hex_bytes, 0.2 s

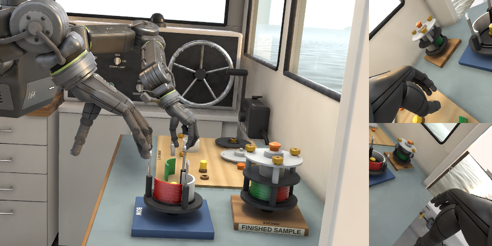R -97 198 644, 0 100 1, 97 0 23, 81, tips 13 -10 103, 18 89 104, 3 90 105, -11 90 102, -24 88 86. L 17 344 1209, 0 100 -1, -94 1 34, 18, tips 12 -24 104, 19 -54 106, 5 -55 105, -8 -34 55, -18 -33 50. Base. Camera 467, 2 23 97, 100 -7 0

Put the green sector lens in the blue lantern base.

80080080080080080000080080080080080080080080080080080080080080080078F9228C97FE7FA6BAC7E800800800800800800800800800800800800800800800800800800
